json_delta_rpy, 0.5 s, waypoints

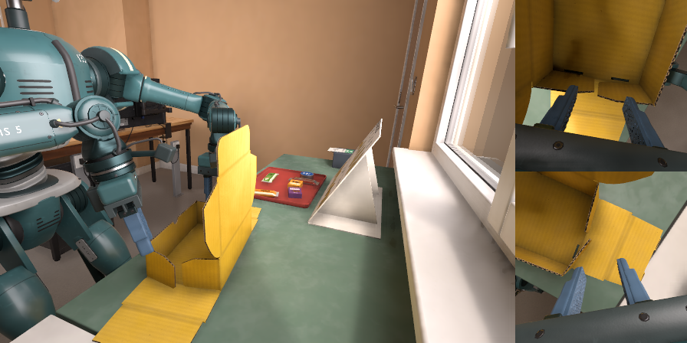R 429 -158 119, 27 9 -96, 62 -78 10, 42. L 445 126 78, -1 -1 -100, -100 0 1, 59. Base. Camera 722 -514 380, -26 92 -30, 96 28 3

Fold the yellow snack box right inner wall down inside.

{"right": {"position": {"x": 20.9, "y": -54.3, "z": -4.6}, "rotation": {"roll": 5.7, "pitch": -4.2, "yaw": -21.1}}, "left": {"position": {"x": 0.6, "y": 0.8, "z": -10.9}, "rotation": {"roll": 0.2, "pitch": -0.3, "yaw": 0.3}, "grip": 0.53}}
